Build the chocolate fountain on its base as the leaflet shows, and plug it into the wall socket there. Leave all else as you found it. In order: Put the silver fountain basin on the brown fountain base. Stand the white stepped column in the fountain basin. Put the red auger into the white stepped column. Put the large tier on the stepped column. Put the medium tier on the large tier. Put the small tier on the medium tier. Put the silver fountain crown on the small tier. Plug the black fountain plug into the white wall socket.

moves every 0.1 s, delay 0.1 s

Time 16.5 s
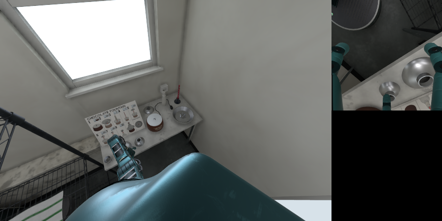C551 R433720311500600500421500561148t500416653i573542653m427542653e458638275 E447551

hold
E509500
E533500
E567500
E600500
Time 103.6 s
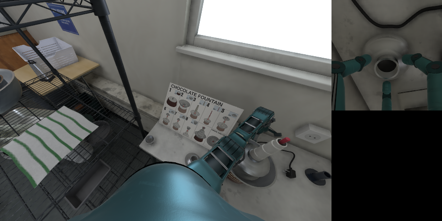C551 R627662332500600500404500473065t500459652i535520652m464521653e556609289 E500551

Rt500505500i496497500m505497500
Rt500505500i496497500m505497500
Rt500505500i496497500m505497500
Rt500505500i496497500m505497500
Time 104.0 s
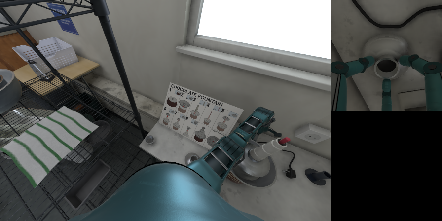C551 R627662332500600500404500473052t500466652i530518652m471517653e556609289 E500551

Rt500505500i496498500m505497500
Rt500500499i496497500m501499500
Rt500506498i493496498m508495497
Rt500512496i485491494m516491493
Rt500518494i479488490m522487489
hold
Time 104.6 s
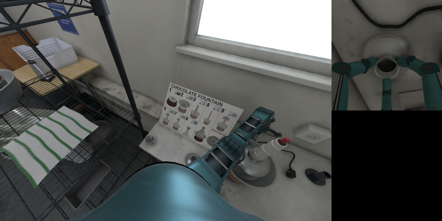C551 R626662332500600500404500473043t500470652i526515652m475514652e556609289 E500551

hold
R500497500
R500494500
R500486501
R499477501
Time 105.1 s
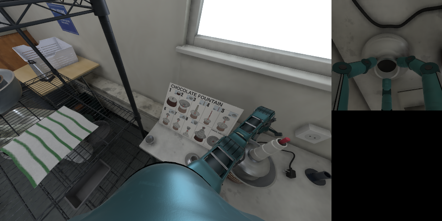C551 R626661332500600500404500473042t500470652i526515652m475514652e556609289 E500551

R498467501499502499500
R498459502498503499500
R499453502498504499500
R499450501498504499500
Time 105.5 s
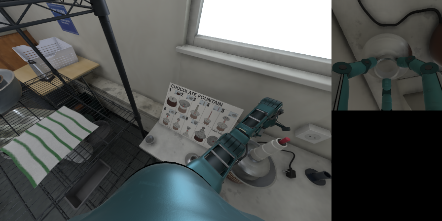C551 R626646333501600499403501476042t500470652i526515652m475514652e557606291 E500551

R500449499499505500500
R501448497499505500500
R503448494499505500500
R503448493500505501500
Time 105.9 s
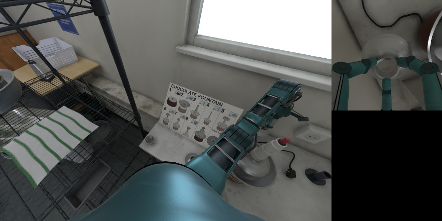C551 R626624332502600497401501483042t500470652i526515652m475514652e560596294 E500551

R503448492500505501500
R503448492500505501500
R502449492500505500500
R502450491501504500500
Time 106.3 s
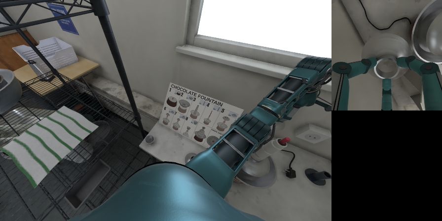C551 R628602329500600497400500490042t500470652i526515652m475514652e564582296 E500551

R501455492501504500500
R501463493501503500500
R501475495500502500500
R500485497500501500500
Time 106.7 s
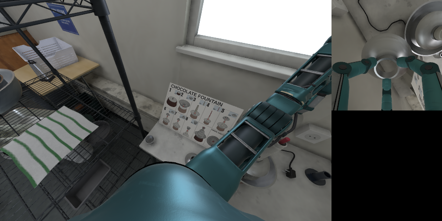C551 R628584326501600499400501495042t500470652i526515652m475514652e567567295 E500551

R500493499500501500500
R500497500
hold
hold
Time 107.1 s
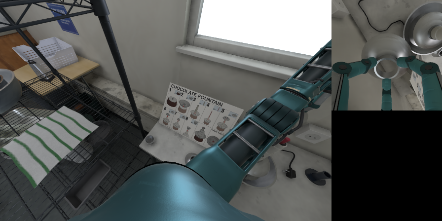C551 R628582325500600498400500497042t500470652i526515652m475514652e567563295 E500551

hold
B494500500
B482500500
B469500500
Ri481488490m520487490 B458500500
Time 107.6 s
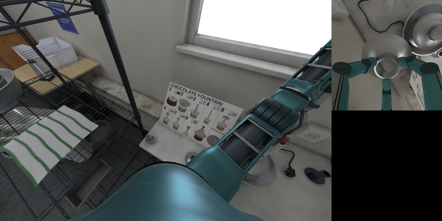C551 R628582325500600498400500497042t500470652i526515652m475514652e567563293 E500551

B449500500
Ri481488491m520487491 B441500501
Ri481488491m520487490 B436500501
Ri481488491m520487490 B434500501
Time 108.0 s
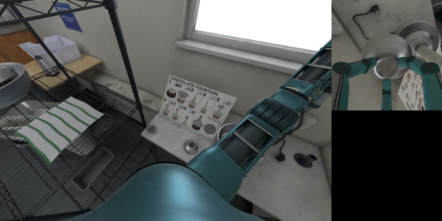C551 R628582325501600498400500497042t500470652i526515652m475514652e567563295 E500551

Ri481488491m520487490 B436500500
Ri481488491m520487490 B439500500
Ri481488491m520487490 B446500500
Ri481488491m520487490 B455500500
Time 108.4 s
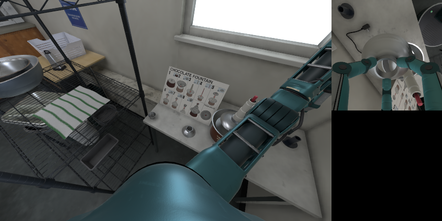C551 R628582325501600499400500497042t500470652i526515652m475514652e567563296 E500551

Ri481488491m520487490 B465500500
Ri481488491m520487490 B477500500
Ri481488491m520487490 B490500500
Ri481488491m520487490
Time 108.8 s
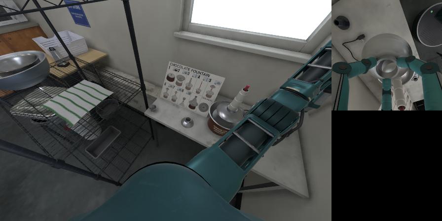C551 R628581325500600499400500497042t500470652i526515652m475514652e567563296 E500551

Ri481488491m520487490
Ri481488491m520487490
Ri481488491m520486490
Ri481488491m520486490
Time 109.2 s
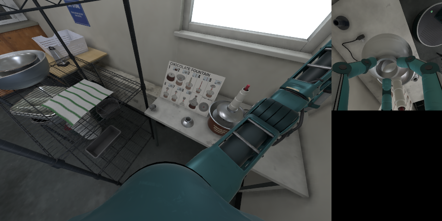C551 R628582325500600498400500497042t500470652i526515652m475514652e567563294 E500551

Ri481488491m519486490
Rt500517493i481488491m519486490
Ri481488491m519486490
Ri481488491m519486490
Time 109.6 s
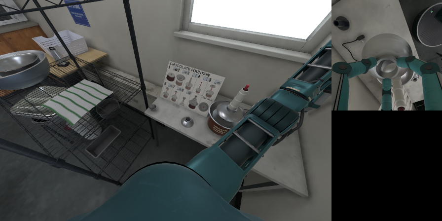C551 R628582325501600499400500497042t500470652i526515652m475514652e567563295 E500551

Ri481488491m519486490
R497497502i481488491m519486490
R493494506500499500500i481488491m519486490
R487488513501497500500i481488491m519486490
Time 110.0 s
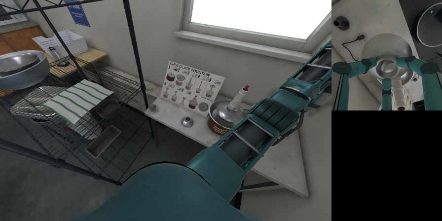C551 R628581326500600499400500497042t500470652i526515652m475514652e567563295 E500551

R481482519501495500500i481488491m519486490
R474478524501494501500i481488491m519486490
R469476528501494501500i481488491m519486490
R466477531501493500500i481487491m519486490
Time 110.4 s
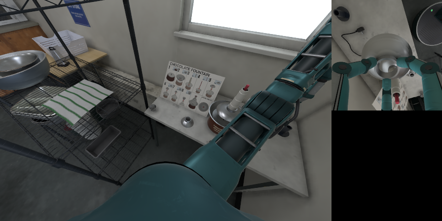C551 R620575333500600500400500490042t500470652i526515652m475514652e563559300 E500551

R465479533501493500500i481487491m519486490
R464486532500493500500i481487491m519486490
R464491531500493500500i481487491m519486490
R469501526500494500500i481487491m519486490
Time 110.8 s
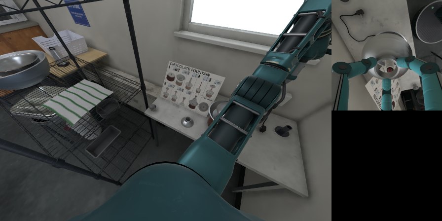C551 R606566347500600501402500480042t500470652i526515652m475514652e555553307 E500551

R476508521500495500500i481487491m519486490
R485517513i481487491m519486490
R492522507500498501500i481487491m519486490
R497525502i481487491m519486490
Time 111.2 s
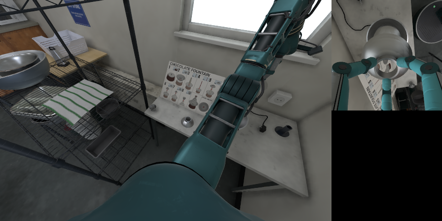C551 R595569356500600501404501473042t500470652i526515652m475514652e549557313 E500551

R500524500i481487491m519486490
R500520499i482487491m519486490
R500516500i482487491m519486490
R500511500i482487491m519486490
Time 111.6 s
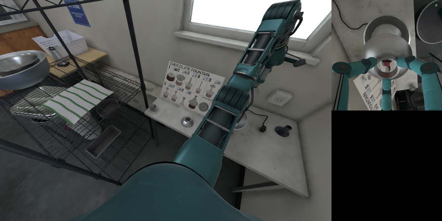C551 R594579357500600501404500472042t500470652i526515652m475514652e549567314 E500551

R500506500i481487491m519486490
R500503499i481487491m519485490
Ri482487491m519485490
Ri482487491m519485490
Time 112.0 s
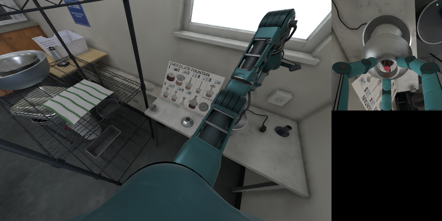C551 R595583357500600501404500472042t500470652i526515652m475514652e549571314 E500551

Ri482487491m519485490
Ri482487491m519485490
Ri482487491m519485490
R500500500i482487491m519485490
R500501500i482487491m519485490
R500504499i482487491m519485490
R500509499i482487491m519485490
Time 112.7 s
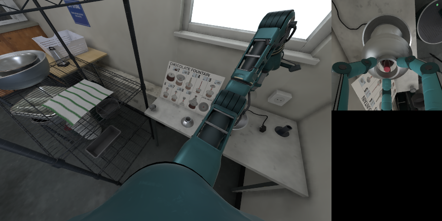C551 R595583357499600501404500472042t500470652i526515652m475514652e549571313 E500551

R500516499i482487491m519485490
R500523499i482487491m519485490
R500527500i482487491m519485490
R500528500i482487491m519485490
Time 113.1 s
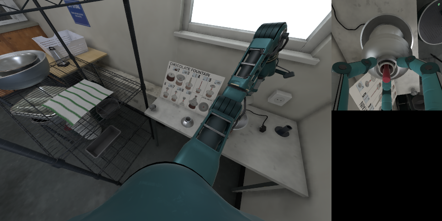C551 R595591356499600501404500472042t500470652i526515652m475514652e549577313 E500551

R500525500i482487491m519485490
R500521499i482487491m519485490
R500518499i482487491m519485490
R500514500i482487491m519485490
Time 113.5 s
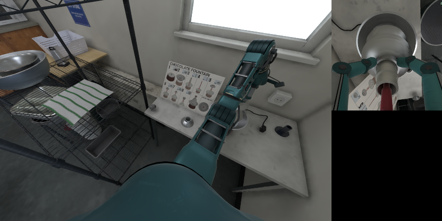C551 R595602356499600501404500472042t500470652i526515652m475514652e547586311 E500551

R500511500500500499500i482487491m519485490
R500508500i482487491m519485490
R500505500t500513495i485490493m515488493
Rt500505498i494496498m506495498
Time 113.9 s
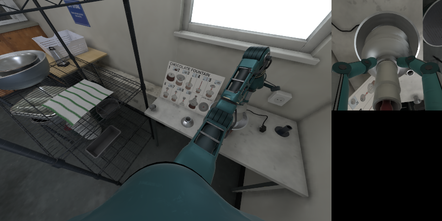C551 R595606356500600500404500472042t500470652i526515652m475514652e547590311 E500551

Rt500499500i501500500m499500500
Rt500499500
Rt500499500i501501500m499501500
Rt500498500i501501500m498501500
Rt500495500i504502500m495503500
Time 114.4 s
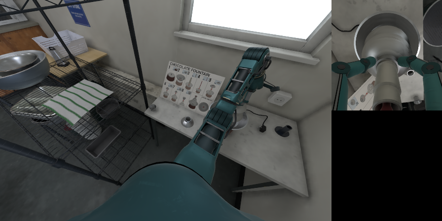C551 R595607356500600500404500472047t500468652i528516652m473516653e547591310 E500551

hold
hold
Ri502501500
hold
hold
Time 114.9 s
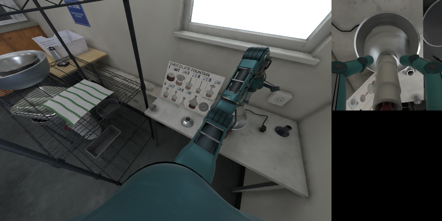C551 R595606356500600500404500472057t500463652i532518652m468518653e547590311 E500551

R499495500
R499488500
R500476500
R500465500
R500455500
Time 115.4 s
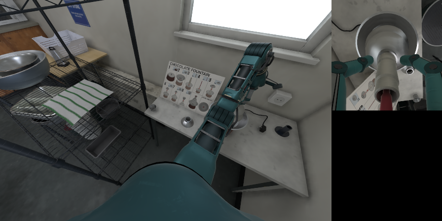C551 R595601356500600500404500472057t500463652i532519652m468518653e547587311 E500551

R499451501t500498500i501501500m498501499
R494456505500499500500
R487467509500498500500
R478485515500497499500
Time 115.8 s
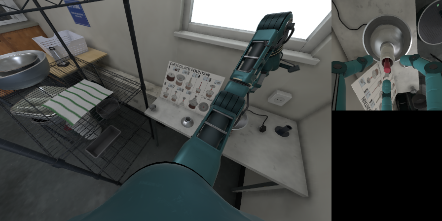C551 R594582357500600500404500472060t500461652i533519652m467519652e548570314 E500551

R471502519501496498500
R467520519500496499500
R465531516500496499500
R466539511500496500500
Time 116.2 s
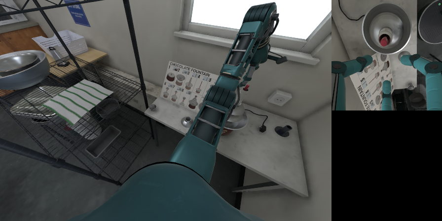C551 R583582364502600501406502467061t500461652i533519652m466519652e541572319 E500551

R468542506500497500500
R469543502499497500500
R469543500499497501500
R468544499499497501500
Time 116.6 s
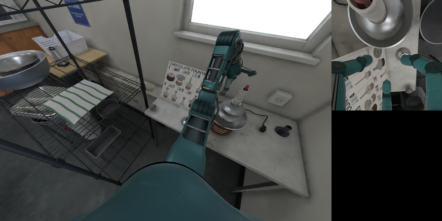C551 R569599368503600501408503462061t500461652i533519652m466520652e532590320 E500551

R469544497500497501500
R468544496500497501500
R468543495499497501500
R468542495499497501500
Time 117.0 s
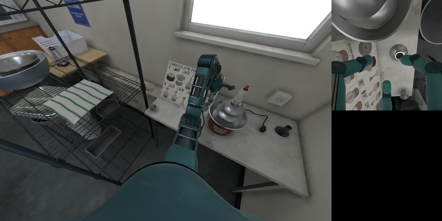C551 R555618367502600501409502458061t500461652i533519652m466520652e522608315 E500551

R469541494499497501500
R472537494
R476531494500498501500
R483521496
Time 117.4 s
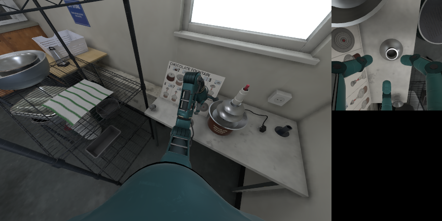C551 R542635364501600500411500455061t500461652i533519652m466520652e513621308 E500551

R490513498
R496506500
hold
R500500500
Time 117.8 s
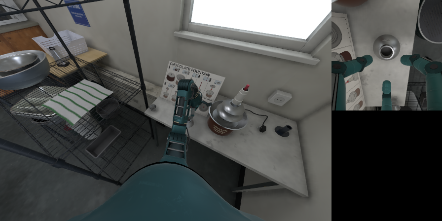C551 R537642363500600500412500453061t500461652i533519652m466520652e510626305 E500551

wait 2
R500504500
R500509500
R501518499
R501525500
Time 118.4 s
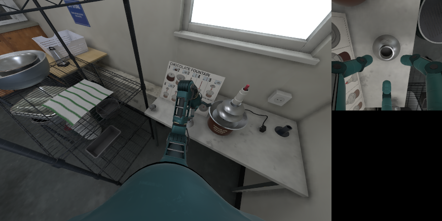C551 R537644363500600500412500453061t500461652i533519652m466520652e510626304 E500551

R501531499
R501531500
R501527499
R500520500
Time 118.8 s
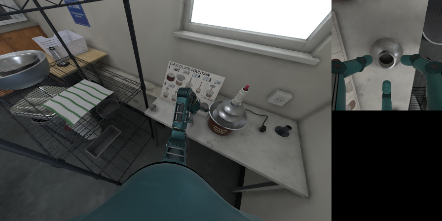C551 R537656363500600500412500453061t500461652i533519652m466520652e509631299 E500551

R500512500500499500500
R500506500
R500503500
hold
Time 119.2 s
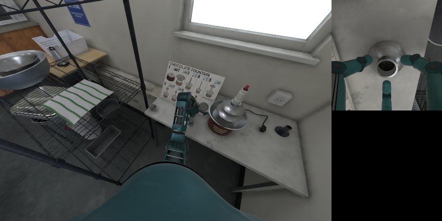C551 R538662363500600500412500453061t500461652i533519652m466520652e509633297 E500551

hold
Rt500503500i498499500m502499500
Rt500505500i496498500m504498500
hold
Rt500505500i496498500m504498500
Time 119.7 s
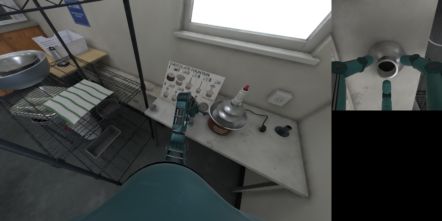C551 R538662363500600500412500453057t500463652i532518652m468519652e509633297 E500551

Rt500505500i496498500m503498500
Rt500505500i496498500m503498500
Rt500505500i496498500m503498500
Rt500505500i496498500m503498500
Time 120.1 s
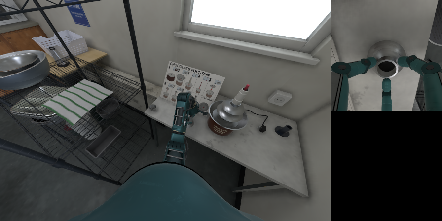C551 R538662363500600500412500453046t500470652i527516652m472516652e509633297 E500551

Rt500505500i496498500m503498500
Rt500499500i501500500m503498501
Rt500503499i496498499m503498500
Rt500510496i488493495m510494496
Rt500513495i484491493m514492493
hold
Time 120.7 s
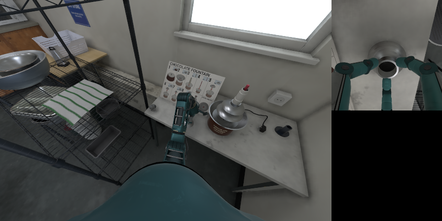C551 R537662363500600500412500453038t500474652i524514652m475514652e509633297 E500551

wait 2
R500496500m513493495
R500492500
R501483500
R502475501500501500500
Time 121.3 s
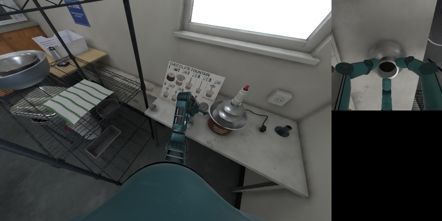C551 R538661363500600500412500453038t500474652i524514652m475514652e509632297 E500551

R507464504501502499500t500512496i485491494m514492494
R512456507501503499500t500513495i483490492m516491493
R517452510501503500500t500515494i481489491m518490492
R521451511501504500500t500516493i480488490m519489491
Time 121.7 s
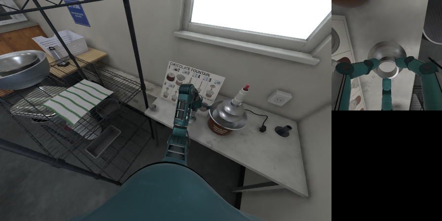C551 R540646365501600501411501455038t500474652i524514652m475514652e511627303 E500551

R523451511502504499500
R524451510502505499500
R525450508502505499500
R526450507503504499500
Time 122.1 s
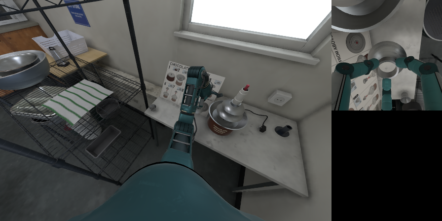C551 R550626369501600503408503461037t500475652i524514652m476514652e518613314 E500551

R526451505503504500500
R525451504502505500500
R524450502501505499500
R523449500500505499500
